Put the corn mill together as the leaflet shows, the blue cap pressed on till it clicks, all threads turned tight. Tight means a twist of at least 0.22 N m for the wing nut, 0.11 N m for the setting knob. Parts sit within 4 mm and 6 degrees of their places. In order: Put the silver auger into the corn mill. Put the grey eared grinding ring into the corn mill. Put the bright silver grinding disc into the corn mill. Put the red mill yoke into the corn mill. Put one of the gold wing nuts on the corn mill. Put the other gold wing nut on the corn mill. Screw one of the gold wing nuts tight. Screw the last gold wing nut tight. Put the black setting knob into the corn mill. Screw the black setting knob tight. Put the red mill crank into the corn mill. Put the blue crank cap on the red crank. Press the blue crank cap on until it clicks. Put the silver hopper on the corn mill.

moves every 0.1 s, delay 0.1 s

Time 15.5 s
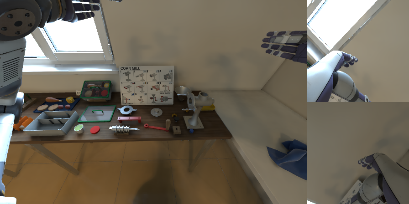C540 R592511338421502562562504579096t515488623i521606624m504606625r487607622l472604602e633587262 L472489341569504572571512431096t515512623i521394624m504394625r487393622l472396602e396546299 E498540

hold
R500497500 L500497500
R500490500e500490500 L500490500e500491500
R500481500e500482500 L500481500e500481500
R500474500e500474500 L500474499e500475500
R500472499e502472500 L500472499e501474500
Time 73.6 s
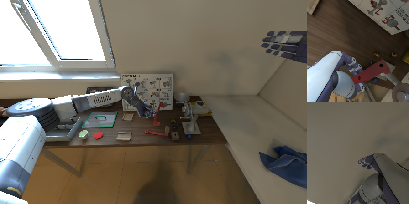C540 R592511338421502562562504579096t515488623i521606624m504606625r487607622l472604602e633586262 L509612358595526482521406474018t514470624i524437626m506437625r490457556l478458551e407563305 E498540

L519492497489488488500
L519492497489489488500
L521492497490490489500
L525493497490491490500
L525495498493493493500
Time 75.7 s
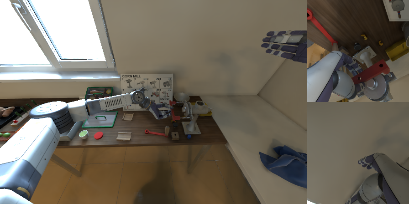C540 R592511338421502562562504579096t515488623i521606624m504606625r487607622l472604602e633586262 L530606358600502504502400503018t514470624i524437626m506437625r490457556l478458551e416568309 E498540

L504500500
L503499500
L502499500
hold
hold
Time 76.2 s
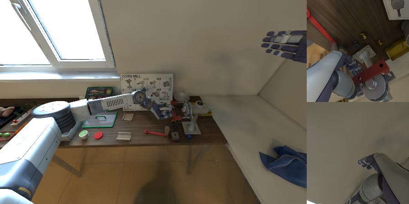C540 R592511338421502562562504579096t515488623i521606624m504606625r487607622l472604602e633586262 L531607358600502504502400503018t514470624i524437626m506437625r490457556l478458551e417568309 E498540

hold
L505499500
L510499500
L517500500e514498505
L520500500e518496507
L521499500
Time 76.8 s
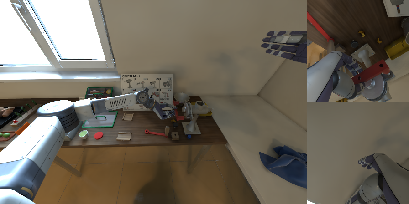C540 R592511338421502562562504579096t515488623i521606624m504606625r487607622l472604602e633587262 L537607358600502504502400503018t514470624i524437626m506437625r490457556l478458551e422568311 E498540

L519500500
L514500501
L508500500
L503499500
hold
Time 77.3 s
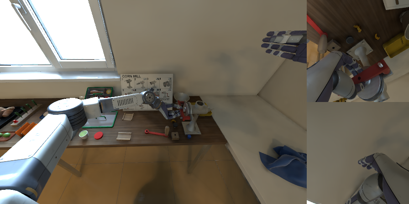C540 R592511338421502562562504579096t515488623i521606624m504606625r487607622l472604602e633586262 L543607358600502504502400503018t514470624i524437626m506437625r490457556l478458551e427567312 E498540

hold
L500500500t502488497i499508498m500507498
Lt501500500i500501500m500501500
Lt500502500i500498500m500498500
Lt500504500i500496500m500496500
Lt500510500i500488499m500490499r500501502l500501501
Lt500511500i500486499m500487499r501503503l500501503
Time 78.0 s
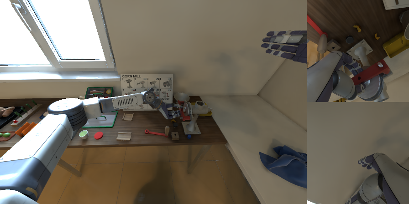C540 R592511338421502562562504579096t515488623i521606624m504606625r487607622l472604602e633586262 L543606358600502504502400502030t514476624i524431626m506431625r490457556l478459551e427567312 E498540

Li500491499m500491500r500501505
Lr500501504l501501506
hold
Lt501500500m500501500r500500502l500500503
L495500500r500500502l500500502
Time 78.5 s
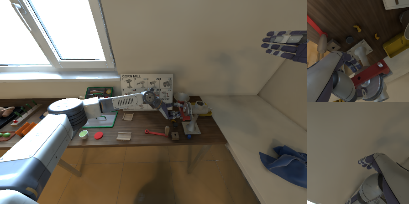C540 R592511338421502562562504579096t515488623i521606624m504606625r487607622l472604602e633586262 L543607358600502504502400502046t515484624i524422625m506422625r490459562l478460558e427567312 E498540

L487500499i500501500r500500502
L475493497501500501500r500500502
L466481493503501502500r500500502l501501501
L459469490505502504500r500500502
L457464486507503506500e461467487
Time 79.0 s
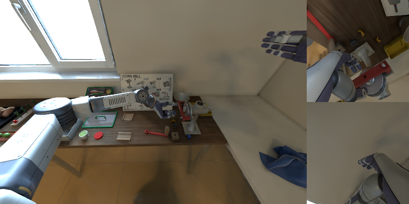C540 R592511338421502562562504579096t515488623i521606624m504606625r487607622l472604602e633586262 L530600356600505503505400499045t515484624i524423625m506423625r490460565l479461560e415563309 E498540

L457462485507503506500e461466483
L457463485508504506500e461469479
L456464485508504506500
L454467484508504507500
L453468484508504507500
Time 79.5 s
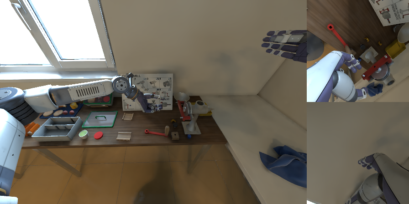C540 R592510338421502562562504579096t515488623i521606624m504606625r487607622l472604602e633586262 L508583348599515499515402485045t515484624i524423625m506423625r490459566l479461560e396548299 E498540

L452470484508504507500
L452473484509504506500
L450476483509504507500e467488463
L449479482509504507500
L448481482509503507500
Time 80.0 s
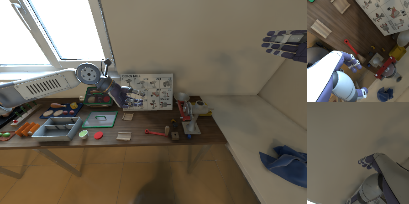C540 R592511338421502562562504579096t515488623i521606624m504606625r487607622l472604602e633586262 L484570340596527497525408469045t515484624i524423625m506423625r490459566l479461560e380542282 E498540

L447485482509504507500
L447489482509504508500
L447493481509504508500
L446496481510504508500
L445500481510504507500
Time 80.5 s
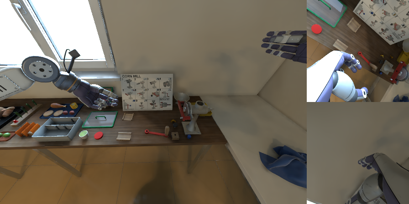C540 R592511338421502562562504579096t515488623i521606624m504606625r487607622l472604602e633586262 L457566330592540497534418453045t515484624i524423625m506423625r490459566l479461560e367545259 E498540

L446504481509504507500
L452506483508503507500
L462506487507503506500
L476505492505502504500
L489503497
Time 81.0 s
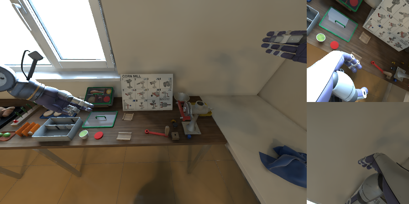C540 R592511338421502562562504579096t515488623i521606624m504606625r487607622l472604602e633586262 L436568323587549498539429441045t515484624i524423625m506423625r490459566l479461560e362551240 E498540

L498501499
hold
hold
hold
B500500494
B500500483
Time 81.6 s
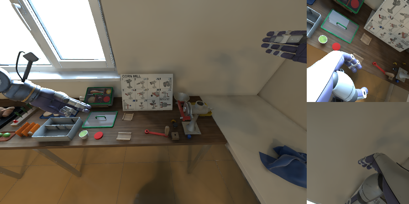C540 R592511338421502562562504579096t515488623i521606624m504606625r487607622l472604602e633586262 L435569323587550498539429441045t515484624i524423625m506423625r490459566l479461560e362551240 E498540

B500500470
B500500459
B500500448
B500500439
L500500500 B500500431
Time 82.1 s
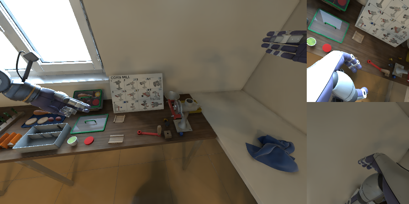C540 R592511338421502562562504579096t515488623i521606624m504606625r487607622l472604602e634586259 L435569323587550498539429441045t515484624i524423625m506423625r490459566l479461560e363551243 E498540

B500500425
B500500421
B500500419
B500500419
B500500421
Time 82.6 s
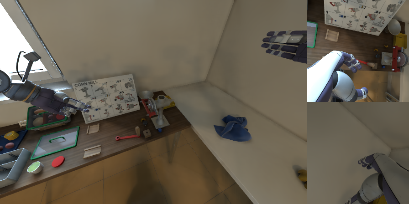C540 R592511338421502562562504579096t515488623i521606624m504606625r487607622l472604602e634586258 L435569323587550498539429441045t515484624i524423625m506423625r490459566l479461560e363551244 E498540

B500500425
B500500431
B500500438
B500500447
L499500500500500500500 B500500458
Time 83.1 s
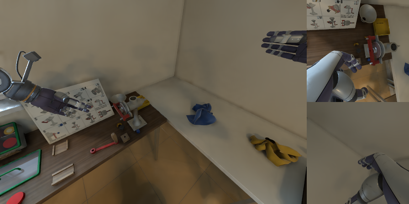C540 R592511338421502562562504579096t515488623i521606624m504606625r487607622l472604602e633586260 L435569323587550498539429441045t515484624i524423625m506423625r490459566l479461560e362551242 E498540

B500500470
L499500500 B500500481
hold
hold
hold
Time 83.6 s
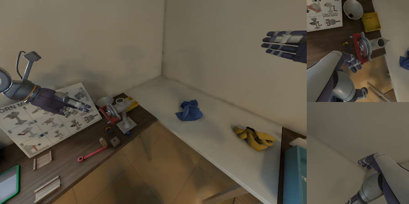C540 R592511338421502562562504579096t515488623i521606624m504606625r487607622l472604602e632586262 L435569323587550498539429441045t515484624i524423625m506423625r490459566l479461560e362551240 E498540

hold
hold
hold
Lt500502501i499497501m500502499
Lt500509502i498489502m499514492
Lt500518501i495480501m499526477
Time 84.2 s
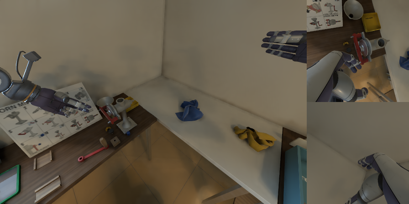C540 R592511338421502562562504579096t515488623i521606624m504606625r487607622l472604602e633586262 L435569323587550498539429441049t515487625i523418626m506428622r490459566l479461560e362551240 E498540

Lt500523498i494479498m500528460
Lt500519497i494484496m501517460
Li496492498m501506479
Lm501502493
Li499499500m500500497
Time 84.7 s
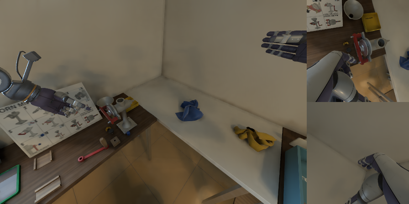C540 R592511338421502562562504579096t515488623i521606624m504606625r487607622l472604602e633586262 L435569323587550498539429441071t515512623i515394624m506457577r490459566l479461560e362551240 E498540

hold
Lt500496501i500502501
L498507502501503502500t500484501i500512502
L496517504503506504500t500484499
L493529507506510507500t500487495i500513498
L490536509508513509500t500489488i500511491
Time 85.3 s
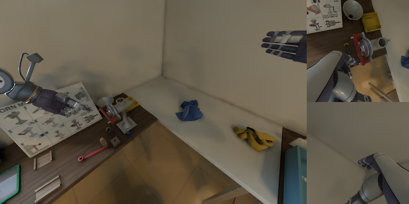C540 R592511338421502562562504579096t515488623i521606624m504606625r487607622l472604602e633586262 L434573324585553495538432437050t515496623i515406626m506456575r490459566l479461560e362551240 E498540

L488539509508514511500t501490485i501513483
L488539509509515512500t501490496i500507497m500500499l500500499
L487536509509515511500t499501499i499499498
L487534509509515511500t499498499i500502499
L486531509509515511500t500488495i502515493m500500498r500500498l500499498
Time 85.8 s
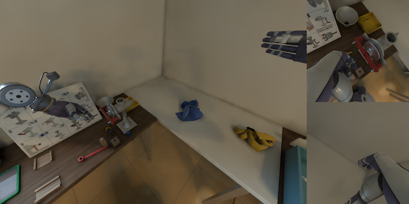C540 R592511338421502562562504579096t515488623i521606624m504606625r487607622l472604602e633586262 L427592328571569484531449420032t515485612i515419615m506456574r490459566l479461559e362553242 E498540

L486529509509515511500t502476492i504524490m500500497r500500497l501500497
L485528509509515511500t500506499i499494499m500501500r500501500l501500500
L486527508509514512500t500512499i499487499m500500502r500500502l500500502
L486525508509514512500r500500502l500500502
L487523508509515511500i500497498
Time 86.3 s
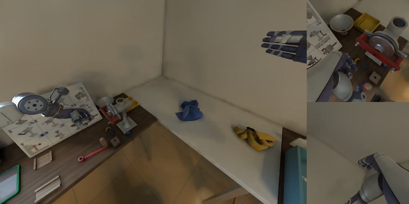C540 R592511338421502562562504579096t515488623i521606624m504606625r487607622l472604602e633586262 L419607332551583479516467407027t516482608i516423609m506457573r490460565l479461559e363555244 E498540

L488522509508515511500m500500501
L488522509509515511500
L490521509509515511500
L491520508509515511500
L494519509509515511500e501501508
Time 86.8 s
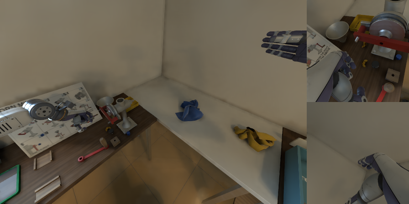C540 R592511338421502562562504579096t515488623i521606624m504606625r487607622l472604602e633586262 L413618336529594482496482402030t516484607i516422608m506456574r490460566l479461559e363556247 E498540

L495519509509515511500e502500509
L497518510509514511500
L498518510508514511500
L501519511508515511500
L504518511509515511500
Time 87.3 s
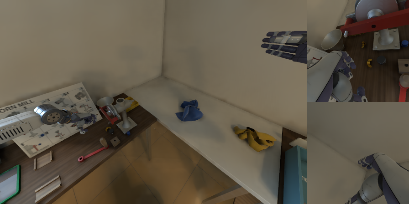C540 R592511338421502562562504579096t515488623i521606624m504606625r487607622l472604602e632587262 L410628342507599491473494404030t516484607i516422608m506456574r490460566l479461559e364558252 E498540

L508519512509515511500
L510520512509515511500
L513520513509515511500
L516521513509515511500
L520521515509515511500
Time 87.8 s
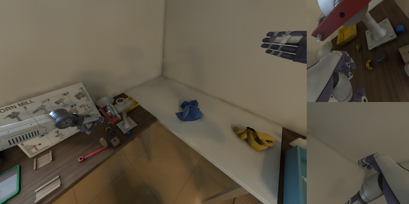C540 R592511338421502562562504579096t515488623i521606624m504606625r487607622l472604602e633587262 L414637348488599507449500414030t516484607i516422608m506456574r490460566l479461559e367561260 E498540

L523522515509515511500
L522519513508513510500
L518516510506510508500e510507519
L510509506503506504500e506504511
L504503503e502501504
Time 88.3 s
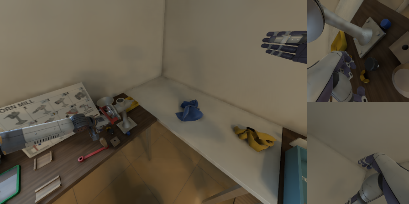C540 R592511338421502562562504579096t515488623i521606624m504606625r487607622l472604602e633586262 L423647355476594523432500427030t516484607i516422608m506456574r490460566l479461559e372565269 E498540

Le500501500
L500500500501500500500
hold
hold
hold
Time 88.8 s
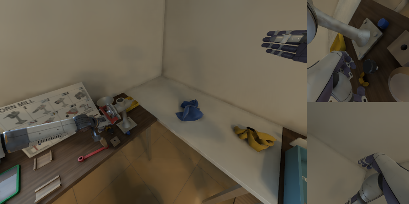C540 R592511338421502562562504579096t515488623i521606624m504606625r487607622l472604602e633586262 L424647356475594524431501428030t516484607i516422608m506456574r490460566l479461559e372566269 E498540

L499508500499499500500
L498516501499498500500
L497519502
L498516502
L498510501
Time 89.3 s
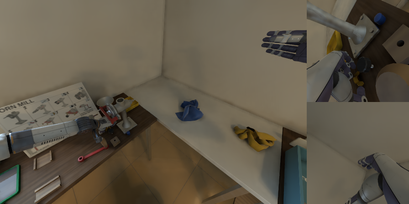C540 R592511338421502562562504579096t515488623i521606624m504606625r487607622l472604602e633586262 L423653356475594523432500426030t516484607i516422608m506456574r490460566l479461559e373569271 E498540

hold
hold
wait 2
Lt501495500i501505500
hold
Li500505500
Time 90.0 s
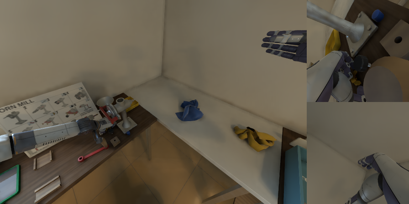C540 R592511338421502562562504579096t515488623i521606624m504606625r487607622l472604602e633586262 L423654356475594523432500427024t517481607i517426608m506456574r490460566l479461559e373569271 E498540

Lt500497500i500505500
Li500505500
Lt500498499i501505500
Lt500500499i501502499m500500499
Lt500498498i501503498m500500497r500500497l500499498
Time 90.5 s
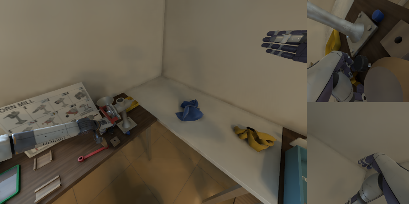C540 R592511338421502562562504579096t515488623i521606624m504606625r487607622l472604602e633586262 L423654356475594523432500427021t517480607i517430608m506456574r490460566l479461559e373569271 E498540

L500499500t500497499i500503498l501500497
L500497500t500496499i500505499m500500497r500500497l501500497
L500494500m500500497r500500497l500500498
L500492500m500500497r500500497l500500498
L500488500i501506498m500500497r500500497l500500498
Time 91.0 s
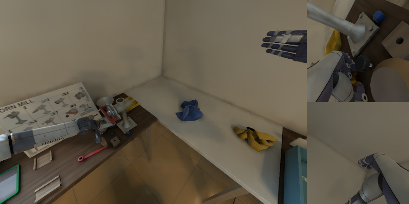C540 R592511338421502562562504579096t515488623i521606624m504606625r487607622l472604602e633586262 L423652356475594523432500427021t517479607i517429608m506456569r490460561l479461555e373568270 E498540

L500483500
L490479501499502502500m500500497r500499498l500499498
L473479502497506506500
L460480499496510510500e493476491
L457482494495513512500m500499499r499499499l500499499e492476488
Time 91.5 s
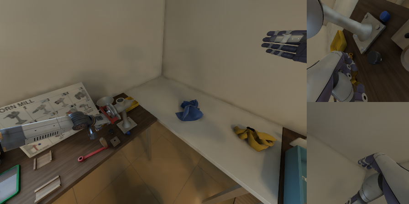C540 R592511338421502562562504579096t515488623i521606624m504606625r487607622l472604602e632586262 L414643356470593522427493432021t517479607i517429608m506456565r490459558l479460553e370561268 E498540

L462483487494514512500e492482485
L467482481493514513500
L473481476494514513500
L477480472494514513500
L483480470494514513500
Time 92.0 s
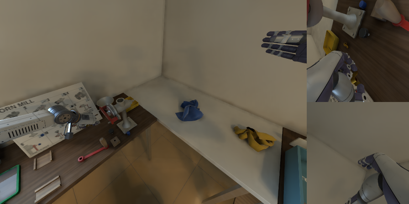C540 R592511338421502562562504579096t515488623i521606624m504606625r487607622l472604602e633586262 L397634347456587522417470452021t517479607i517429608m506455565r490458558l478459552e366555258 E498540

L488480469493514513500
L495481471494514513500
L500483474494514513500
L505485477494514513500
L508485480493513513500
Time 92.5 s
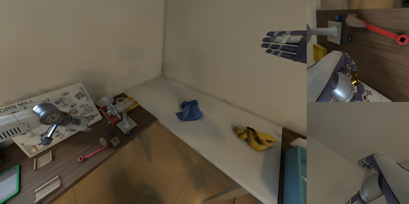C540 R592511338421502562562504579096t515488623i521606624m504606625r487607622l472604602e633586262 L395624333443578527418448476021t517479607i517429608m506455565r490458558l478459552e364553249 E498540

L512486481493513513500
L515486483494513513500
L519486484494514513500
L523486486494514513500
L527487489494514513500e509489527
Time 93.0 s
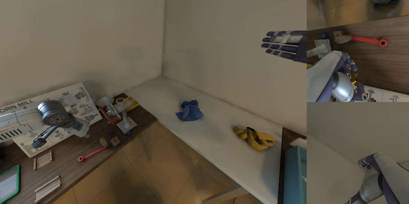C540 R592511338421502562562504579096t515488623i521606624m504606625r487607622l472604602e633586262 L402617325434567534429430501021t517479607i517429608m506455565r490458558l478459552e365551253 E498540

L531487492494513513500
L535487495494513513500
L538488498493513513500
L541489501494514513500
L543490504494514513500
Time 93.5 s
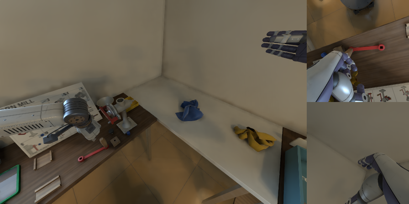C540 R592511338421502562562504578096t515488623i521606624m504606625r487607622l472604602e633586262 L419610323429556544449417523021t517479607i517429608m506455565r490458558l478459552e374545274 E498540

L543492508494512511500e539485551
L540493512495510509500
L532495513497506506500
L522499512
L511500509
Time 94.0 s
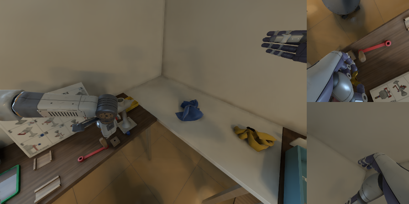C540 R592511338421502562562505578096t515488623i521606624m504606625r487607622l472604602e632586262 L437607328429549550465413536021t517479607i517429608m506455565r490458558l478459552e390540293 E498540

L504500504500501500500
hold
L500500500
hold
hold
L501500500499500498500
